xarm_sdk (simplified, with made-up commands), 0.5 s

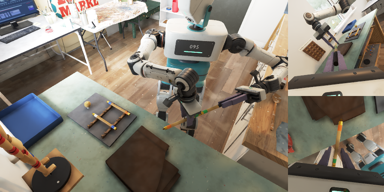R 529 -24 1014, -10 18 -98, -89 -46 0, 39. L 443 139 1045, 45 -87 -19, -78 -28 -57, 14. Base. Camera 971 -147 1612, -68 -11 -73, -15 99 -1
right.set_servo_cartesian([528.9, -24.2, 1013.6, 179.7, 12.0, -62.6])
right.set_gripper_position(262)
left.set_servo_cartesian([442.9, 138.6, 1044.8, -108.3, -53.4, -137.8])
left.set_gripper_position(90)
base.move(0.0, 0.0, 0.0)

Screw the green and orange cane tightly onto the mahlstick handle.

right.set_servo_cartesian([528.6, -23.3, 1011.3, 188.1, 12.0, -62.6])
left.set_servo_cartesian([443.0, 138.7, 1045.2, -248.7, -60.1, 8.9])
left.set_gripper_position(0)
